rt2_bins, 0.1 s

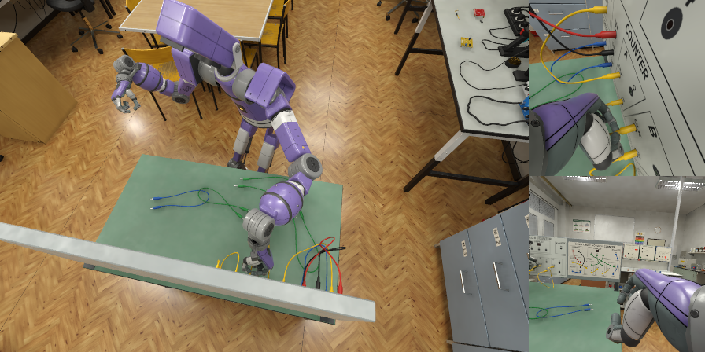R 379 -334 219, 23 62 -75, 90 16 41, 10, tips 18 29 107, 17 65 108, 6 44 74, -10 40 66. L 603 486 160, 68 -30 -67, 32 -70 64, 0, tips 17 -38 105, 19 -53 107, 7 -44 65, -10 -41 57. Base. Camera 649 629 1018, -37 -32 -87, -59 80 -4

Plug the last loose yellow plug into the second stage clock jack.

0 133 138 114 128 136 111 228 128 128 128 128 128 128 128 128 128 128 128 128 128 128 128 128 128 128 237 128 132 129 127 124 129 128 128 130 128 128 130 128 128 128
